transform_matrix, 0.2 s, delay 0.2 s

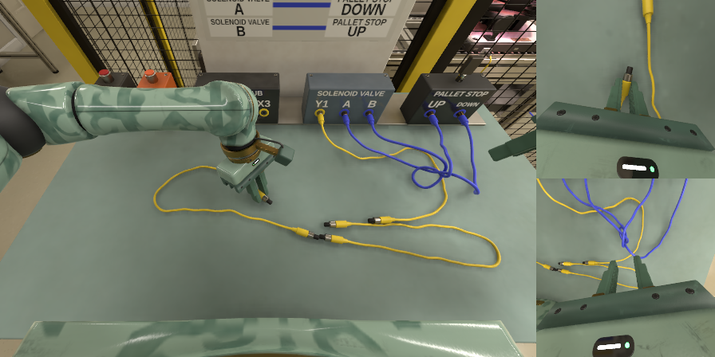R 387 -385 184, 25 8 -96, 26 -97 -1, 28. L 397 18 26, -17 -20 -96, -77 64 0, 14. Base. Head 0 57. Camera 159 0 454, 54 0 -84, 0 -100 0
right matrix: 0.932 0.258 0.255 0.387 0.246 -0.966 0.077 -0.385 0.266 -0.009 -0.964 0.184; gripper: 0.028
left matrix: -0.618 -0.766 -0.174 0.397 -0.739 0.642 -0.202 0.018 0.267 0.003 -0.964 0.026; gripper: 0.014
base: 0.000 0.000 0.000
head: -0.001 0.996

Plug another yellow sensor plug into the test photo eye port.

right matrix: 0.932 0.258 0.255 0.386 0.246 -0.966 0.077 -0.385 0.266 -0.009 -0.964 0.184
left matrix: -0.416 -0.901 -0.123 0.413 -0.869 0.433 -0.239 0.056 0.269 0.008 -0.963 0.090; gripper: 0.000
head: -0.002 0.995
